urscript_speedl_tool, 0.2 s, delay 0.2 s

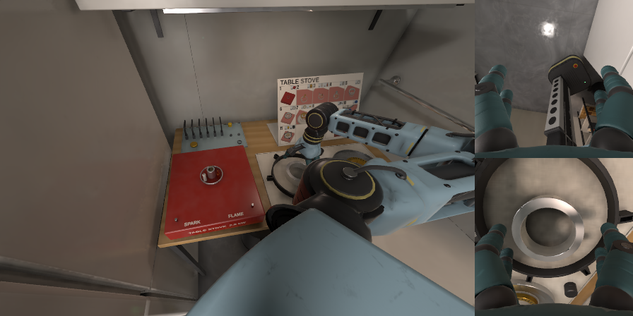R 245 482 406, 0 100 0, -47 0 88, 112, tips 18 -66 131, 19 66 131, -19 66 131, -19 -66 131. L -376 262 -363, -1 100 -8, -28 7 96, 112, tips 19 66 131, 19 -66 131, -19 -66 131, -19 66 131. Base. Head -50 47. Camera 1395, 0 74 68, 100 0 0

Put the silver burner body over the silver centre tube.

speedl(in_tool([-0.008, -0.020, 0.059, 0.00, 0.00, 0.00]), a=5) # right
rq_move(1) # right
set_thumb([0.000, 0.000, 0.000]) # right
set_index([0.000, 0.000, 0.000]) # right
set_middle([0.000, 0.000, 0.000]) # right
set_ring([0.000, 0.000, 0.000]) # right
speedl(in_tool([0.000, 0.000, 0.000, 0.00, 0.00, 0.00]), a=5) # left
rq_move(0) # left
set_thumb([0.000, 0.000, 0.000]) # left
set_index([0.000, 0.000, 0.000]) # left
set_middle([0.000, 0.000, 0.000]) # left
set_ring([0.000, 0.000, 0.000]) # left
set_base([0.000, 0.000, 0.00])
set_head([0.00, 0.00])
